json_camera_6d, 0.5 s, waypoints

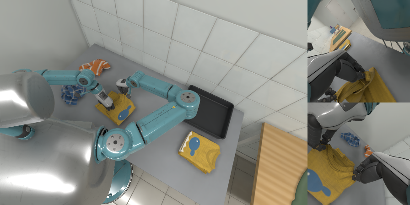R -188 -65 885, -7 48 88, -84 -51 21, 0, tips 16 38 125, 21 52 126, 3 46 125. L -264 36 825, -7 48 88, -84 -50 20, 0, tips 15 -37 125, 21 -50 126, 5 -47 125. Base. Camera 1692, 7 -47 -88
{"right": {"position": [-0.188, -0.065, 0.885], "rotation": [-0.543, 0.719, -0.434, -0.837, -0.507, 0.207], "gripper": 0.000, "thumb": [0.016, 0.038, 0.125], "index": [0.021, 0.052, 0.126], "middle": [0.003, 0.046, 0.125]}, "left": {"position": [-0.264, 0.036, 0.825], "rotation": [-0.539, 0.721, -0.436, -0.839, -0.504, 0.203], "gripper": 0.000, "thumb": [0.015, -0.037, 0.125], "index": [0.021, -0.050, 0.126], "middle": [0.005, -0.047, 0.125]}, "base": [0.000, 0.000, 0.000]}

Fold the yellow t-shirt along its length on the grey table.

{"right": {"position": [-0.163, -0.068, 0.850], "rotation": [-0.543, 0.718, -0.435, -0.837, -0.506, 0.209], "gripper": 0.000, "thumb": [0.020, 0.080, 0.102], "index": [0.018, 0.025, 0.111], "middle": [0.006, 0.035, 0.118]}, "left": {"position": [-0.239, 0.034, 0.789], "rotation": [-0.539, 0.721, -0.436, -0.839, -0.504, 0.204], "gripper": 0.000, "thumb": [0.021, -0.076, 0.104], "index": [0.018, -0.023, 0.111], "middle": [0.005, -0.036, 0.118]}, "base": [0.000, 0.000, 0.001]}
